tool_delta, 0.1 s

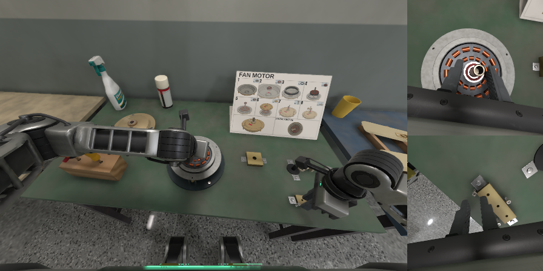R 313 441 120, 0 100 0, 54 0 84, 19. L -30 391 289, 14 81 57, 97 0 -23, 40. Base. Head 0 49. Camera 497, 0 75 66, 100 0 0

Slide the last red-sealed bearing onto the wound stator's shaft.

L503500495 B500500500 E500499
